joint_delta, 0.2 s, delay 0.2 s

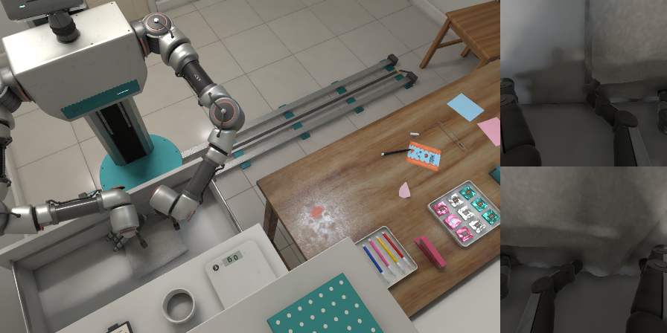R joints 77 26 -106 106 90 -76 159, 464 -104 619, -29 -1 -96, 18 -98 -4, 82, tips 0 -10 145, 23 100 132, 0 89 139, -23 99 132. L joints 79 14 -110 75 -80 73 -38, 463 32 620, -29 1 -96, -12 -99 3, 96, tips 0 13 145, 23 -100 132, 0 -100 131, -23 -100 132. Torso joints 533. Base. Camera 1050 30 1857, -42 25 -87, 51 86 1

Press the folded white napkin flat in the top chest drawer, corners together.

R498499497497498500500501t500499501i500502498m500500500r500500501 L500502500498500501497499t500500500i500500500m500501500r500500500 B500500500
